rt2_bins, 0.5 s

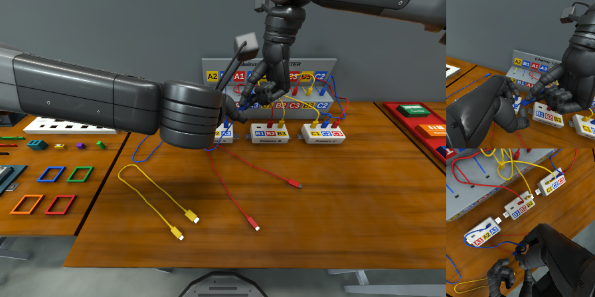R 548 -57 185, -29 65 -70, 11 -70 -70, 0, tips 12 37 125, 18 55 127, 6 45 63, -10 43 56, -22 41 51. L 533 -34 172, 38 -60 -70, -86 -51 -3, 15, tips 17 -26 107, 17 -68 108, 6 -43 74, -10 -40 66, -21 -39 59. Base. Head 0 36. Camera 201 0 423, 64 0 -76, 0 -100 0

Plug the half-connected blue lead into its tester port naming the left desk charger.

0 128 128 128 128 128 128 255 128 128 128 128 128 128 128 128 128 128 128 128 128 128 128 135 117 123 127 128 129 214 128 128 128 128 128 128 128 128 128 128 128 128 128 128 128 128 128 128 128 128
